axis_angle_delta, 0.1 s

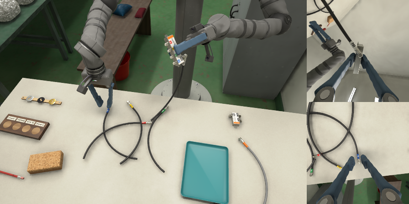R 721 -289 63, 8 0 -100, -3 -100 0, 21. L 636 -26 280, 79 -60 13, 38 64 67, 16. Camera 1228 13 753, -61 -13 -78, -16 99 -4

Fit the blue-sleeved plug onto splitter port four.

right position: 0.2 0.0 -2.2; rotation: -0.52 -0.83 0.21 0.4; gripper: 1.8
left position: 0.0 0.0 0.0; gripper: 0.0
